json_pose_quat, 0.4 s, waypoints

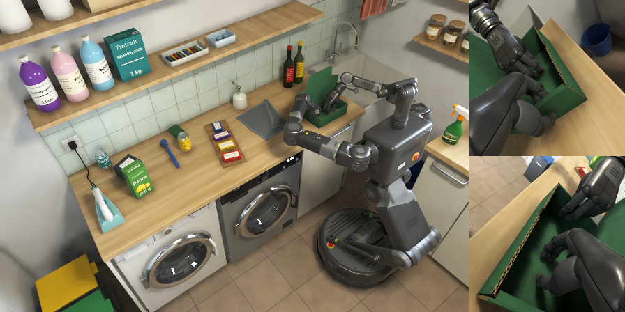R 535 -147 18, 8 1 -100, 0 100 1, 26, tips 15 27 124, 24 69 126, 6 67 125, -10 40 66, -22 39 60. L 528 4 41, 11 -1 -99, -1 100 -1, 8, tips 15 -35 123, 23 -57 124, 6 -58 123, -10 -43 54, -22 -41 51. Base. Camera -590 1220 1401, 61 -35 -72, -56 -82 -8
{"right": {"position": [0.535, -0.147, 0.018], "rotation": [0.038, -0.001, 0.999, 0.003], "gripper": 0.026, "thumb": [0.015, 0.027, 0.124], "index": [0.024, 0.069, 0.126], "middle": [0.006, 0.067, 0.125], "ring": [-0.010, 0.040, 0.066], "little": [-0.022, 0.039, 0.060]}, "left": {"position": [0.528, 0.004, 0.041], "rotation": [0.056, -0.005, 0.998, -0.006], "gripper": 0.008, "thumb": [0.015, -0.035, 0.123], "index": [0.023, -0.057, 0.124], "middle": [0.006, -0.058, 0.123], "ring": [-0.010, -0.043, 0.054], "little": [-0.022, -0.041, 0.051]}, "base": [0.000, 0.000, 0.000]}

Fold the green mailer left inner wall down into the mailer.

{"right": {"position": [0.534, -0.151, 0.009], "rotation": [0.035, -0.003, 0.999, -0.007], "gripper": 0.024, "index": [0.024, 0.064, 0.125]}, "left": {"position": [0.526, 0.005, 0.028], "rotation": [0.045, -0.004, 0.999, 0.006], "gripper": 0.007, "thumb": [0.015, -0.034, 0.123], "index": [0.023, -0.058, 0.124], "middle": [0.006, -0.058, 0.124], "ring": [-0.010, -0.043, 0.055], "little": [-0.022, -0.042, 0.051]}}
